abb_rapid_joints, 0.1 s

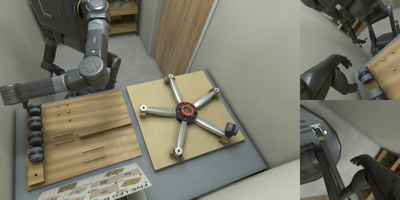R joints -21 4 -2 57 6 -66 60, -42 -211 488, -65 53 -54, 3 -69 -72, 96, tips 15 -12 123, 21 106 124, 4 106 125, -12 107 122, -28 104 102. L joints 85 35 -97 86 125 -67 -100, 438 76 964, 17 -17 -97, 72 70 0, 57, tips 15 -11 124, 23 -83 125, 6 -83 125, -10 -40 66, -22 -39 59. Torso joints 363. Base. Camera 647 733 1776, -52 -16 -84, -44 89 11
T_ROB_R: MoveAbsJ [-21.3,4.3,-2.4,57.4,5.8,-65.8,60.0], vmax, fine, tool0;
T_ROB_R: g_MoveTo 96.0;
T_ROB_R: Set_thumb [15.1,-12.1,123.1];
T_ROB_R: Set_index [21.1,105.7,124.2];
T_ROB_R: Set_middle [4.0,106.4,125.3];
T_ROB_R: Set_ring [-12.5,106.7,121.6];
T_ROB_R: Set_little [-28.0,104.4,102.2];
T_ROB_L: MoveAbsJ [84.6,34.6,-96.9,85.6,125.0,-67.3,-100.5], vmax, fine, tool0;
T_ROB_L: g_MoveTo 56.7;
T_ROB_L: Set_thumb [14.8,-11.0,124.1];
T_ROB_L: Set_index [23.4,-82.7,125.4];
T_ROB_L: Set_middle [6.2,-82.6,125.3];
T_ROB_L: Set_ring [-9.7,-40.1,66.0];
T_ROB_L: Set_little [-21.7,-39.5,59.2];
Set_torso [362.5];
Set_base [0.0,0.0,0.0];

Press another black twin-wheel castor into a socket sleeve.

T_ROB_R: Set_thumb [14.9,-12.0,123.1];
T_ROB_R: Set_index [21.1,105.6,124.3];
T_ROB_R: Set_middle [3.9,106.3,125.3];
T_ROB_R: Set_ring [-12.6,106.7,121.6];
T_ROB_R: Set_little [-28.2,104.3,102.2];
T_ROB_L: MoveAbsJ [84.4,34.5,-96.9,85.5,124.9,-67.1,-100.6], vmax, fine, tool0;
T_ROB_L: g_MoveTo 56.4;
T_ROB_L: Set_thumb [14.9,-10.7,124.1];
T_ROB_L: Set_index [23.8,-82.8,125.4];
T_ROB_L: Set_middle [6.2,-82.5,125.3];
T_ROB_L: Set_ring [-9.7,-40.2,65.8];
T_ROB_L: Set_little [-21.3,-39.5,58.6];
